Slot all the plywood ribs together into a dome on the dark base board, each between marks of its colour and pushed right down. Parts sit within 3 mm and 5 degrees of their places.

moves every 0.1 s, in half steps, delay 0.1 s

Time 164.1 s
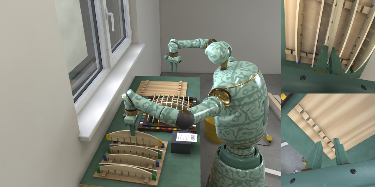C527 R550707753501600500420501561025e622655750 L473707552499600500475500403005e534667514

L559486599
L561494597502498499500
L562498599
L560500600502498499500e480470533
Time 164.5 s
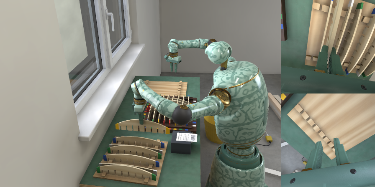C527 R550707753501600499420501561025e622655750 L485704573499600499477499403005e531663517

L561500602502498499500e479462539
L562498599
L562498599502498499500
L560500600
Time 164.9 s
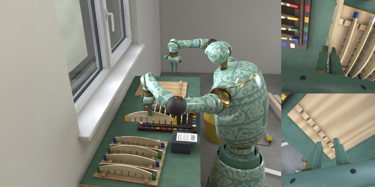C527 R550707753501600500420501561025e622655750 L498704594500600499478499402005e527655526

L560500600503498500500
L563500600504498499500
L563500600
L560500600502498499500
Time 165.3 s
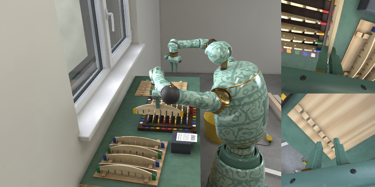C527 R550707753501600500420501561025e622655750 L511704615500600499479500402005e521648540

L560500600
L559500599
L556502591
L550506580
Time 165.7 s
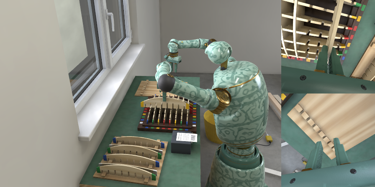C527 R550707753501600500420501561025e622655750 L523704635500600499480499402005e519641561

L538510559
L525512539
L512508519
L505504506
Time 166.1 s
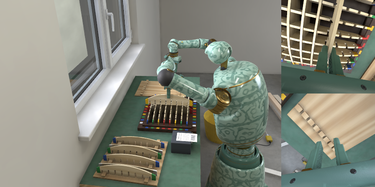C527 R550707753501600500420501561025e622655750 L530707646501600499480500402005e519640575

L503500500
hold
hold
L499500498
L498502497
